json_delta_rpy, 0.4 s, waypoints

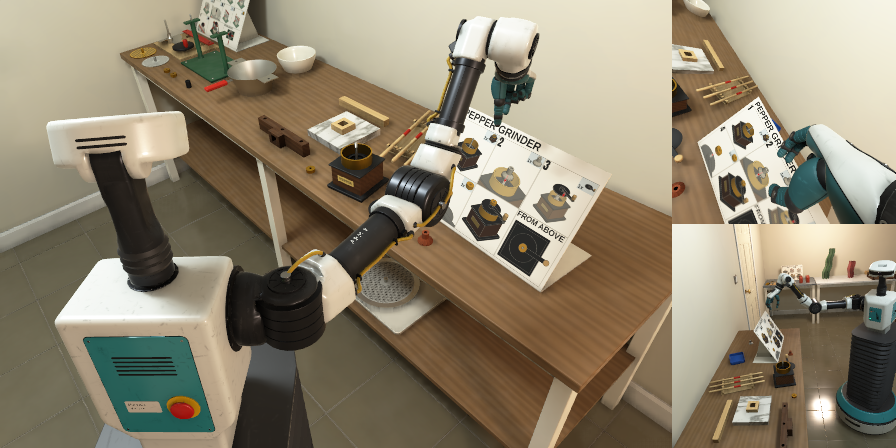R 551 -586 362, 0 0 -100, 93 -36 0, 38, tips 15 20 124, 24 73 125, 6 73 125, -10 40 66, -22 39 60. Base. Camera -434 -313 909, 76 8 -65, 4 -100 -7

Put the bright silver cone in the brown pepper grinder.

{"arm": {"position": {"x": 0.3, "y": 0.0, "z": -0.2}, "thumb": {"thumb_x": 0.1, "thumb_y": -0.2, "thumb_z": -0.1}, "index": {"index_x": 0.4, "index_y": 0.8, "index_z": -0.4}, "middle": {"middle_x": 0.0, "middle_y": 0.1, "middle_z": 0.0}, "little": {"little_x": 0.2, "little_y": -0.1, "little_z": 0.0}}, "base": {"forward": -50.4, "left": -69.8, "turn_left": 4.7}}
